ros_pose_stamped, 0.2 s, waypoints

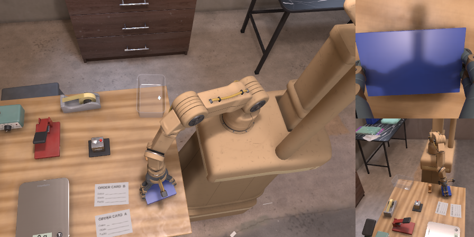R 350 157 769, -2 24 -97, 98 21 3, 105, tips 0 -64 121, 10 55 123, -10 55 123. Camera 414 444 1863, -15 -45 -88, -98 16 8
pose: {position: {x: 0.3504, y: 0.1571, z: 0.7688}, orientation: {x: -0.622, y: -0.773, z: -0.089, w: 0.084}}
gripper: {position: 0.1047}
thumb: {thumb_x: 0.0000, thumb_y: -0.0637, thumb_z: 0.1215}
index: {index_x: 0.0097, index_y: 0.0555, index_z: 0.1233}
middle: {middle_x: -0.0097, middle_y: 0.0555, middle_z: 0.1233}

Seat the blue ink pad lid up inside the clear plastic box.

pose: {position: {x: 0.3482, y: 0.1346, z: 0.8066}, orientation: {x: -0.577, y: -0.807, z: -0.084, w: 0.089}}
gripper: {position: 0.0897}
thumb: {thumb_x: 0.0000, thumb_y: -0.0250, thumb_z: 0.1276}
index: {index_x: 0.0097, index_y: 0.0232, index_z: 0.1244}
middle: {middle_x: -0.0097, middle_y: 0.0235, middle_z: 0.1246}
